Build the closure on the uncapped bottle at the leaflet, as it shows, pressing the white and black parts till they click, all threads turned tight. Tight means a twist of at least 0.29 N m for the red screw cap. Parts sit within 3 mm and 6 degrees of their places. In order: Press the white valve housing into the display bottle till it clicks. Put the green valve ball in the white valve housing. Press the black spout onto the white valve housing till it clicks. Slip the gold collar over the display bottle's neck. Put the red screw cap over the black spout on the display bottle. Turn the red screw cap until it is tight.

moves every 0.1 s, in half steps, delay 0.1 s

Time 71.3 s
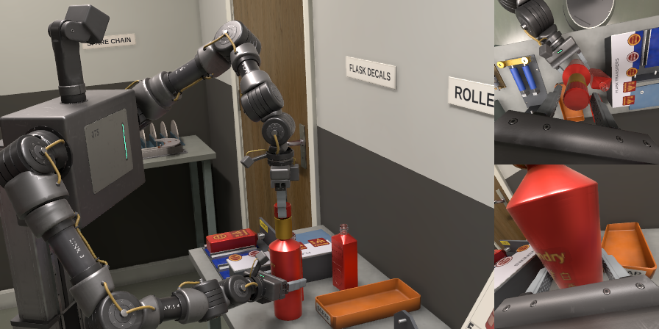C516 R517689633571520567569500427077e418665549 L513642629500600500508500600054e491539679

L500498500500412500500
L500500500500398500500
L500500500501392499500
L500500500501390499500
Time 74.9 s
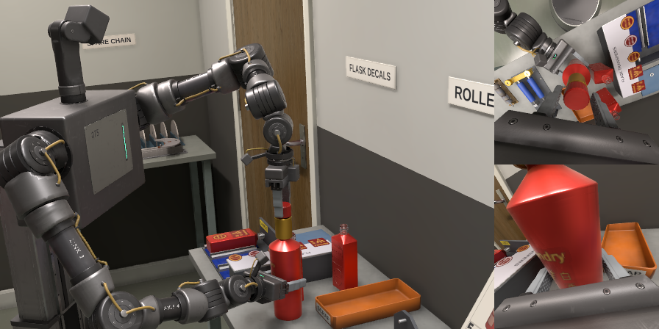C516 R517689633571520567569500427077e418665549 L514642629500600500535500594054e500555686

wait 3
L499500501500500500494
hold
hold
L500500500
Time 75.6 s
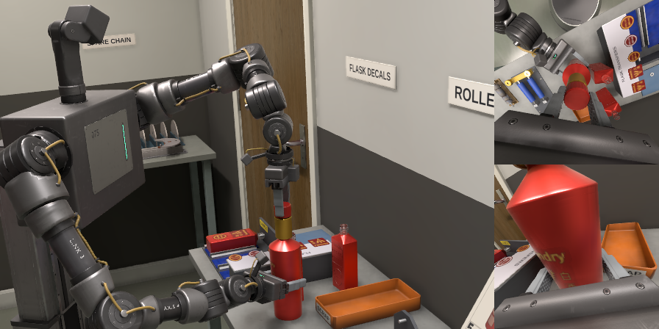C516 R517689633571520567569500427077e418665549 L513642629500600500535500594041e500555686

hold
L500500500500516500500
L500500500500544500500
L500500500500574500500
L500500500500596500500e491478497
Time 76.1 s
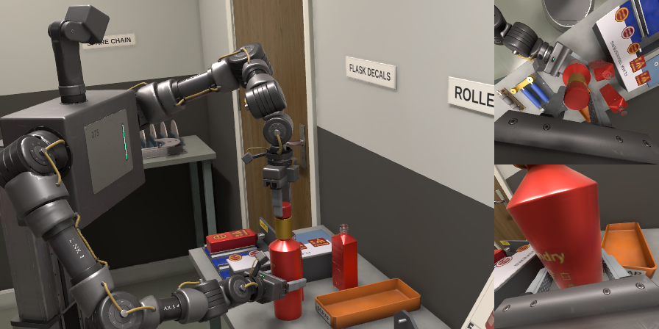C516 R517689633571520567569500427077e418665549 L513642629500600500554500584041e500555686

L499500501499604501500
L499500501500608500500
L500500500500610500500e489476494
L500500500500610500500
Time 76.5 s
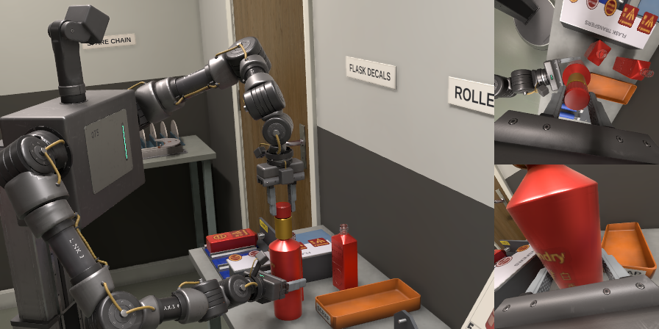C516 R517689633571520567569500427077e418665549 L513642629500600500597500525041e498551685

L500500500500608500500
L500500500500610500500e489478492
L500500500500610500500
L499500501500610500500
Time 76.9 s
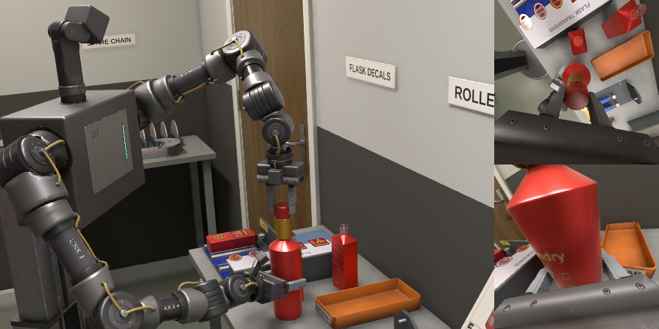C516 R518689633571520567569500427077e418665549 L514642629500600500586500450041e496546683

L499500501500610500500
L500500500500608500500e494492494
L500500500500608500500
L500500500500608500500e499498499
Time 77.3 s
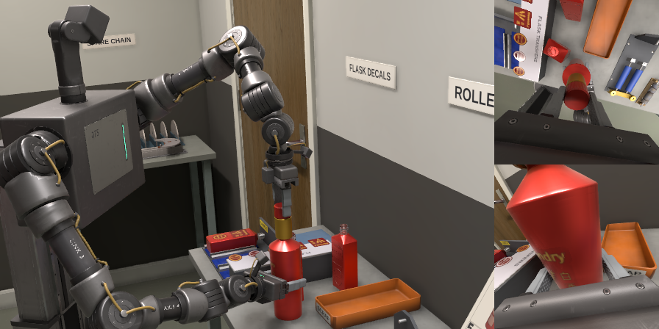C516 R517689633571520567569500427077e418665549 L513642629500600500526500403041e494543682

L500500500500608500500e501502501
L500500500500608500500e501502501
L500500500500608500500e500500500
L499500501500610500500e501502501
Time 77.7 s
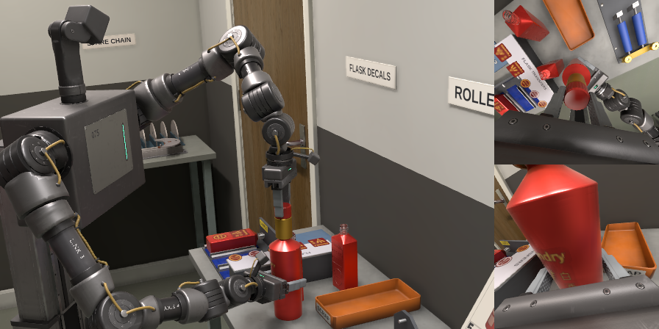C516 R518689633571520567569500427077e418665549 L513642629500600500451499413041e494543682

L499500501500610500500e503506503
L500500500500610500500
L500500500500610500500e501502499
L500500500500608500500
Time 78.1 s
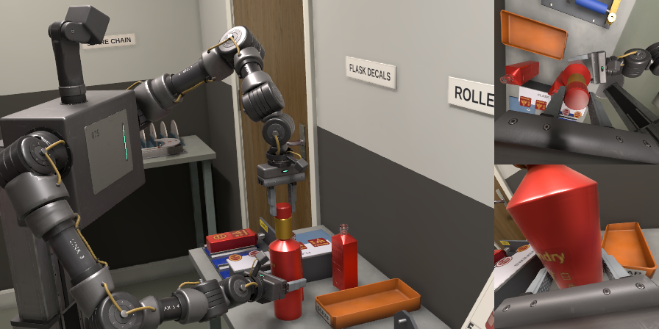C516 R518689633571520567569500427077e418665548 L513642629500600500404500473041e494543682

L500500500500610500500e503504503
L500500500500608500500
L500500500500608500500e501502504
L500500500500608500500
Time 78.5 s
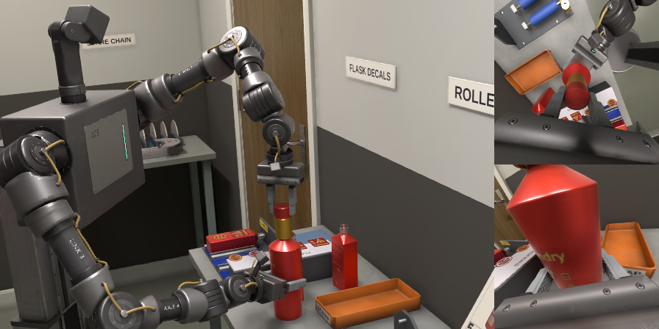C516 R518689633571520567569500427077e418665549 L513642629500600500413500549041e494543681

L500500500500610500500
L499500501500610500500
L499500501500604500500
L500500500499590501500
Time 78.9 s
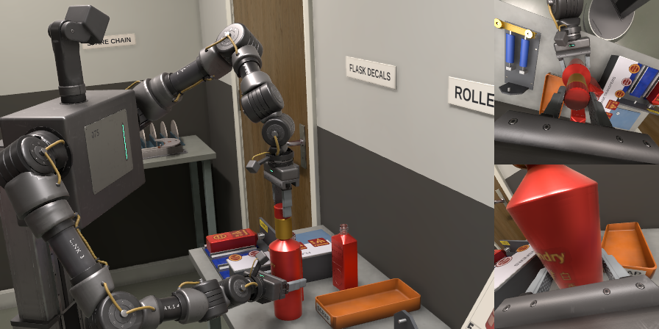C516 R517689633571520567569500427077e418665549 L513642629500600500472500596041e493541680

L500498500499564501513
L500498500500532500500
hold
hold
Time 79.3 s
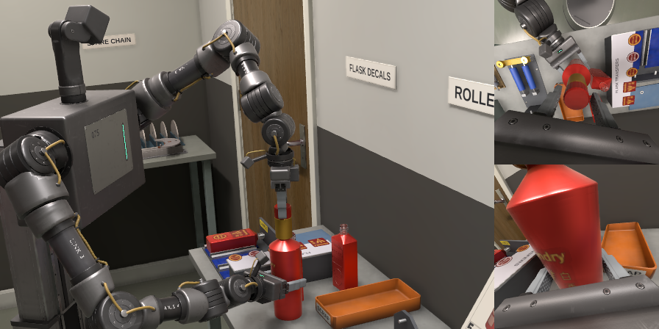C516 R517689633571521567569500427077e418665549 L513642629500600500509500600054e491539679

hold
hold
L500500500500470500500
L500498500500438500500
L500498500500414500500
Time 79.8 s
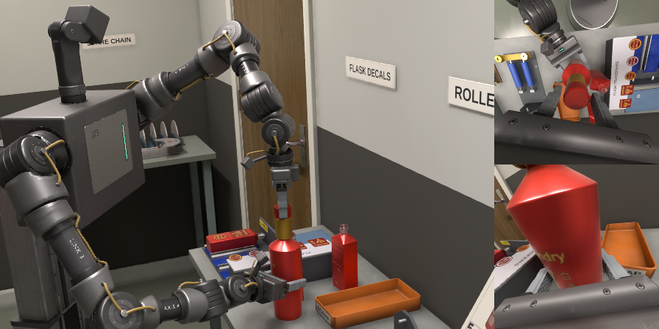C516 R517689633571520567569500427077e418665549 L513642629500600500495500600054e491539679

L501498501500402500500
L499500501500394500500
L500500500500394500500
L500500500500394500500
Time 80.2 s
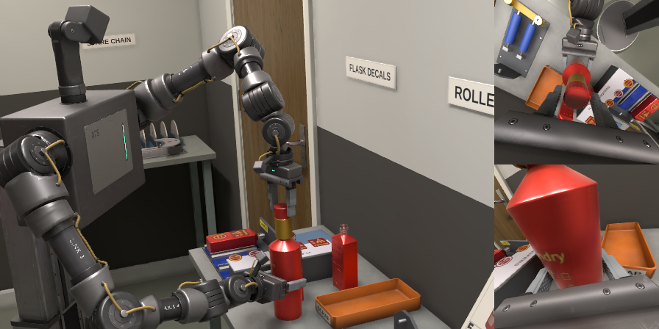C516 R517689633571520567569500427077e418665549 L513642629500600500432500573054e494543682

L500500500500394500500
L499500499500392500500
L500500500500394500500
L500500500500394500500
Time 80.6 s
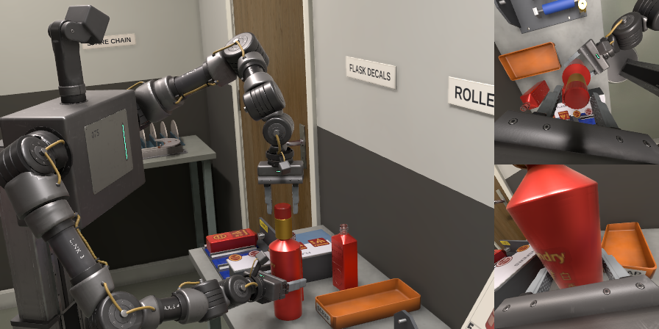C516 R517689633571520567569500427077e418665549 L513642629500600500400500505054e497548684

L500500500500394500500e507516504
L500500500501394501500
L500500500501394501500
L500500500500392500500e504510501
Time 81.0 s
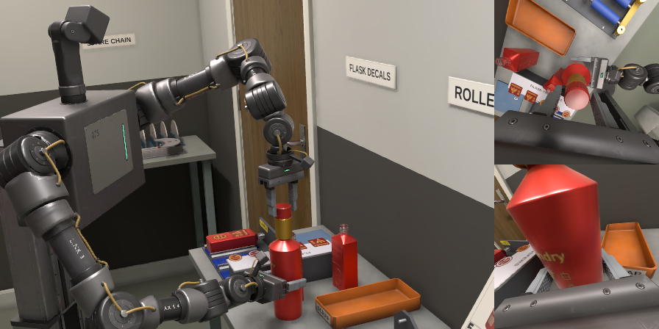C516 R517689633571520567569500427077e418665549 L514642629499600500424499435054e499552685

L500500500500396500500e500500500
L499500501500396500500e500500500
L497500500500394500500e499496499
L500500500500392500500
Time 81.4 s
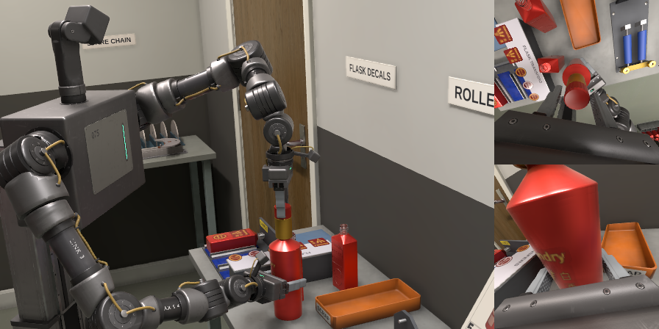C516 R517689633571520567569500427077e418665548 L513642629500600499490499401054e499553686

L500500500501392501500e499498496
L500502500501394501500
L500498500501392499500e500500497
L499500501500394500500e499496499
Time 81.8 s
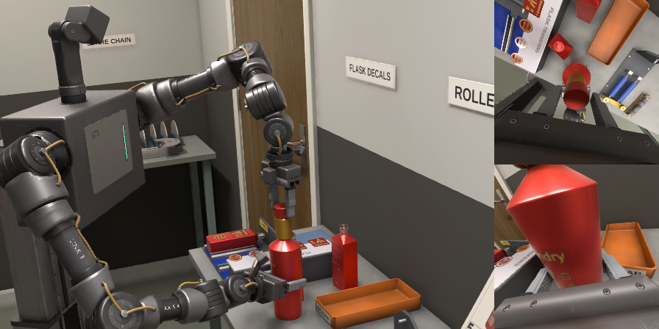C516 R517689633571520567569500427077e418665549 L513642629500600500562500422054e499553686

L500498500500398500500
L500500500500406500500e500500500
L500500500500422500500e497494497
L500500500500454500500
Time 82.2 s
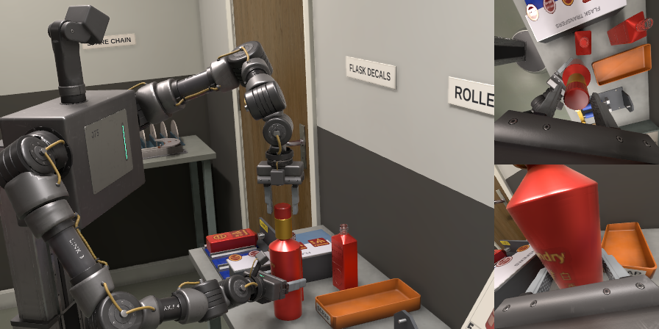C516 R517689633571520567569500427077e418665549 L514642629500600500598500481054e499554686

hold
hold
L500500500500500500482
hold
hold
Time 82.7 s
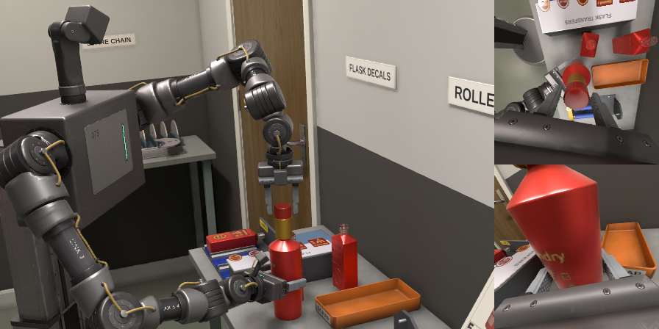C516 R517689633571520567569500427077e418665548 L513642629500600500600500494054e499553686

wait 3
L500500500500500500494
hold
hold
L500500500500544500500
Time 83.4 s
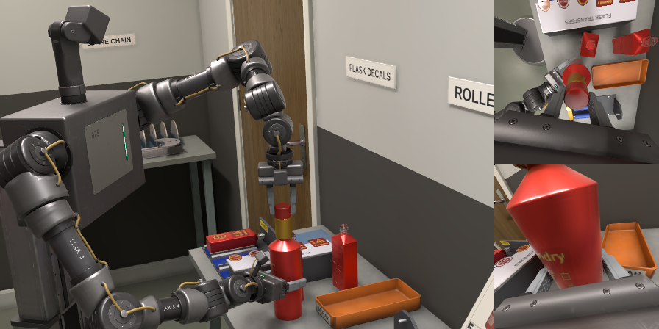C516 R517689633571520567569500427077e418665548 L513642629500600500600500494041e499553685

L500500500500588500500
L500500500500606500500e490476493
R500500500500500500500 L500500500500496500500
hold
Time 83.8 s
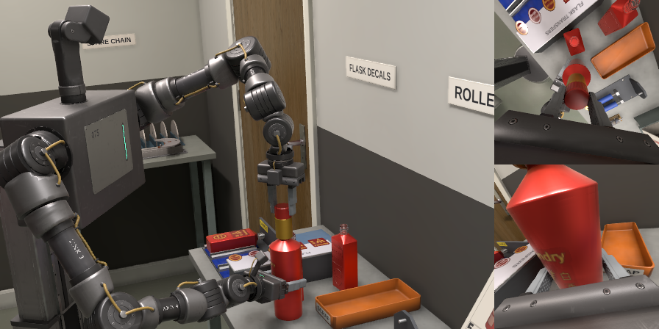C516 R518689632573521565566500425077e417665549 L514642629500600500585500448041e498550685

hold
hold
hold
L500500500500506500500
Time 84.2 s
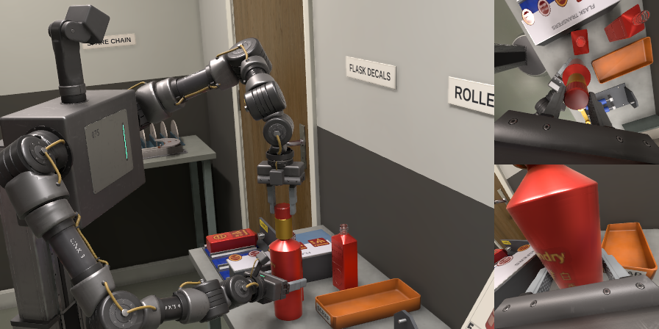C516 R518689633570520568570500428077e418664548 L514642629500600500594500466041e499551685

L500500500500516500500
L500500500500514500500
hold
hold
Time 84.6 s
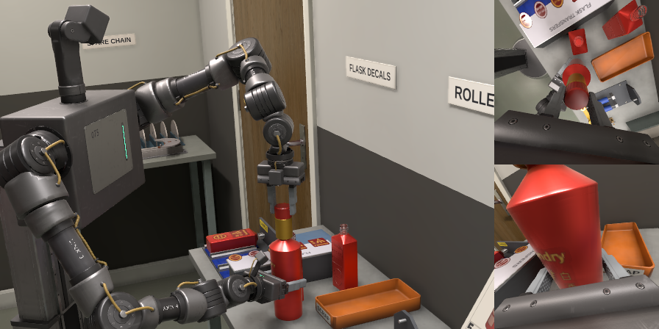C516 R518689632573520566567500426077e417665549 L514642629500600500592500460041e499551685

hold
hold
hold
L499500501
hold
hold
R499500501500496500524 L499500501500504500524
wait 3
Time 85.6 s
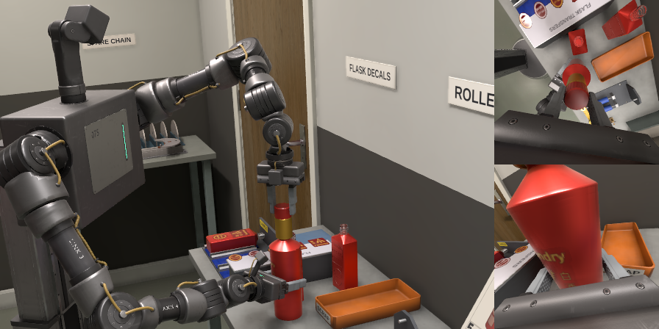C516 R518689632573520566567500426077e417665549 L514642629500600500591500460047e499551685

hold
hold
hold
hold
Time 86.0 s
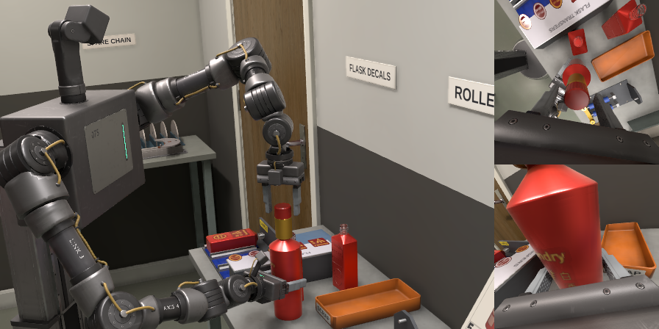C516 R518690633572520567568500427086e418665549 L513642629500600500591500458065e499551685

hold
hold
R496498496 L500496500
R487496487 L500486500
R473492473 L499468501
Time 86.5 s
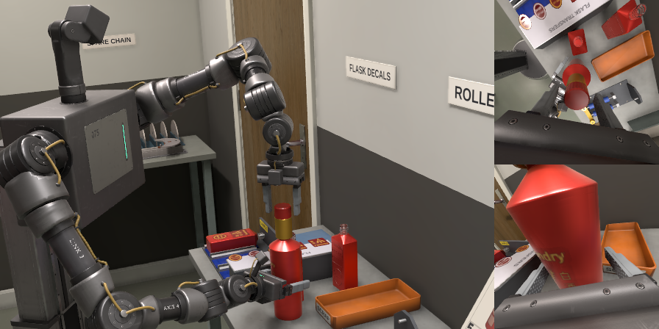C516 R517689632572520567568500427101e418665549 L514642629500600500591500458065e498551685

R454486458 L497450500
R440482447 L483442509
R437482441 L461444526
R447484451 L444458540
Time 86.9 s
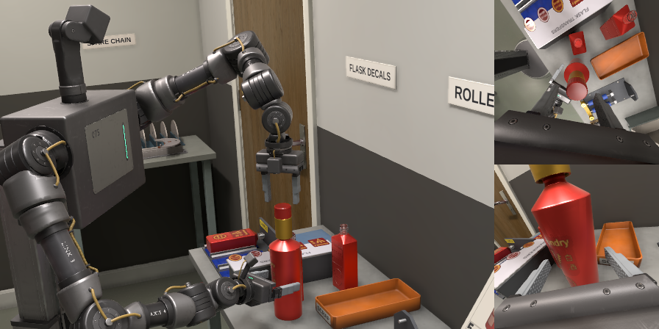C516 R509687625572521567568500427101e410665539 L513633629500600499591500458065e496546687

R463488469 L440476545
R480494486 L452488537
R494500494 L468496524e495488523
R500500497 L483498512
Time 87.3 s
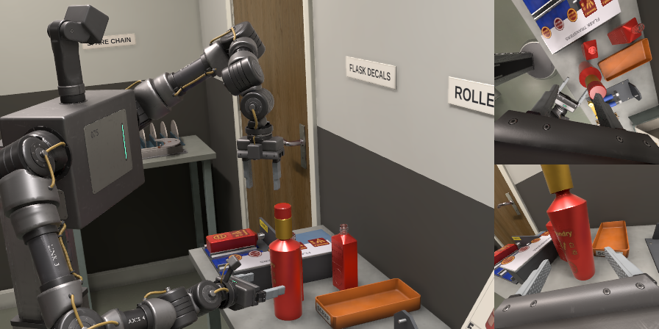C516 R501685617572521567568500427101e402663531 L501627637501600499591499458065e495541697

hold
hold
hold
hold
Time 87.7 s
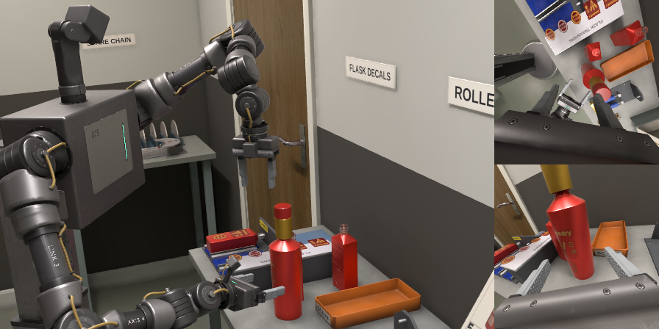C516 R501685616572520567568500427101e402663531 L499627639500600500591499458065e495540698

hold
hold
hold
hold
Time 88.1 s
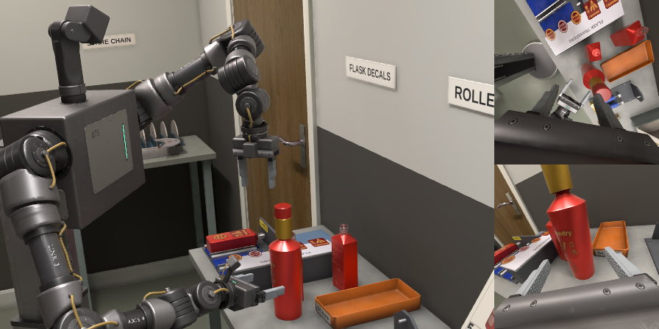C516 R501685617572520567568500427101e402663531 L499627639500600500591500458065e495540698

hold
hold
hold
hold
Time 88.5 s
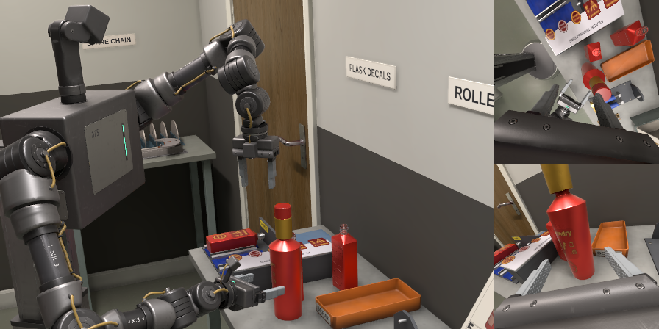C516 R501685617572520567568500427101e402663531 L499627639500600500591500458065e495540698

hold
hold
hold
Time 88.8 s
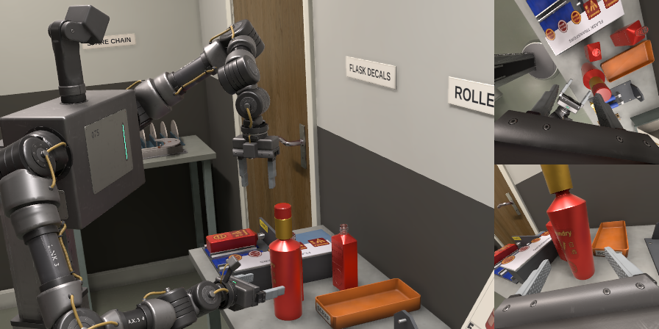C516 R501685617572520567568500427101e402663531 L499627639500600500591500458065e495540698

R500500500
done
